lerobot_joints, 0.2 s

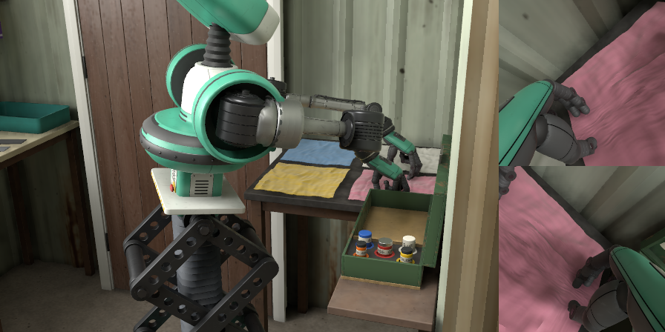R joints 87 1 -105 72 -133 83 -70, 548 59 794, 0 0 -100, 88 -48 0, 22, tips 16 28 122, 23 58 123, 6 71 123, -10 40 64, -21 39 58. L joints 73 34 -73 53 91 -47 -33, 671 209 796, 1 0 -100, -75 66 0, 36, tips 15 -24 125, 24 -73 126, 7 -78 125, -10 -40 66, -21 -39 60. Torso joints 236. Base. Camera -242 -1381 1487, 24 91 -34, 96 -26 -3
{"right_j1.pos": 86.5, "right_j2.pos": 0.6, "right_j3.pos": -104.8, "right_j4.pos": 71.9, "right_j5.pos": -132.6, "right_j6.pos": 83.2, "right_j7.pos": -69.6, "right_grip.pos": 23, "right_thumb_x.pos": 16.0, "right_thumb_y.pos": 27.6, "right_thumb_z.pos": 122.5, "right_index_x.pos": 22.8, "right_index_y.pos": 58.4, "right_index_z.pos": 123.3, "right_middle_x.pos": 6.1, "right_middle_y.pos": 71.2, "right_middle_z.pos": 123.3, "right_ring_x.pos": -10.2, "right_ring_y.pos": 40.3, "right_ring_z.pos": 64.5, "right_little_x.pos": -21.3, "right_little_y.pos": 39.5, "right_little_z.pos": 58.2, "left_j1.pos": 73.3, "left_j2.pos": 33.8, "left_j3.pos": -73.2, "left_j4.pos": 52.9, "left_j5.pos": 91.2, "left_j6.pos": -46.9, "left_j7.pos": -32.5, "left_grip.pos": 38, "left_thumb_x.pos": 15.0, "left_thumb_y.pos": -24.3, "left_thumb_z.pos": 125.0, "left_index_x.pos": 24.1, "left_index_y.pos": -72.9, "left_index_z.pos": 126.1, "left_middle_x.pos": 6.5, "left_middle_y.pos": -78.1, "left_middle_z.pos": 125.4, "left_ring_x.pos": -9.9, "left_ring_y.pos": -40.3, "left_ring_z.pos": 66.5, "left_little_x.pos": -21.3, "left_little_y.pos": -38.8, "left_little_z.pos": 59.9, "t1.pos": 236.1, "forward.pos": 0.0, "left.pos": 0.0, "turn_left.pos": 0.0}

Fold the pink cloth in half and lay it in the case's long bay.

{"right_j1.pos": 86.3, "right_j2.pos": 0.5, "right_j3.pos": -104.8, "right_j4.pos": 71.5, "right_j5.pos": -132.6, "right_j6.pos": 83.0, "right_j7.pos": -69.7, "right_grip.pos": 0, "right_thumb_x.pos": 18.0, "right_thumb_y.pos": 52.6, "right_thumb_z.pos": 114.5, "right_index_x.pos": 20.8, "right_index_y.pos": 45.4, "right_index_z.pos": 119.3, "right_middle_x.pos": 6.1, "right_middle_y.pos": 59.2, "right_middle_z.pos": 120.3, "right_ring_x.pos": -10.2, "right_ring_y.pos": 40.3, "right_ring_z.pos": 61.5, "right_little_x.pos": -20.6, "right_little_y.pos": 39.9, "right_little_z.pos": 56.3, "left_j1.pos": 73.2, "left_j2.pos": 33.4, "left_j3.pos": -73.4, "left_j4.pos": 52.2, "left_j5.pos": 91.2, "left_j6.pos": -47.0, "left_j7.pos": -32.9, "left_grip.pos": 29, "left_thumb_x.pos": 15.0, "left_thumb_y.pos": -31.3, "left_thumb_z.pos": 124.0, "left_index_x.pos": 24.0, "left_index_y.pos": -70.2, "left_index_z.pos": 125.9, "left_middle_x.pos": 6.5, "left_middle_y.pos": -77.3, "left_middle_z.pos": 125.4, "left_ring_x.pos": -9.9, "left_ring_y.pos": -40.3, "left_ring_z.pos": 66.6, "left_little_x.pos": -20.7, "left_little_y.pos": -39.0, "left_little_z.pos": 59.2, "t1.pos": 235.9, "forward.pos": 0.0, "left.pos": 0.0, "turn_left.pos": 0.0}
